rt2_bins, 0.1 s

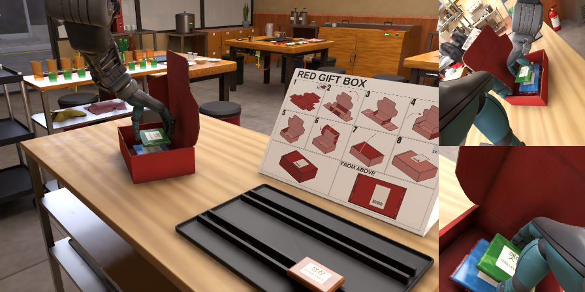R 119 -131 903, -1 -1 -100, 98 -18 -1, 70, tips 14 7 125, 21 92 127, 4 91 125, -13 91 122. L 69 107 1045, 1 2 -100, -42 91 1, 96, tips 15 13 123, 24 -104 125, 6 -107 125, -10 -40 66. Base. Camera -248 -1084 1262, 49 79 -37, 85 -53 -1

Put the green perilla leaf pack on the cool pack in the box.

0 128 128 120 128 128 128 108 129 128 128 127 128 128 128 128 128 128 128 128 128 128 128 128 128 128 0 128 128 128 128 128 128 128 128 128 128 128 128 128 128 128
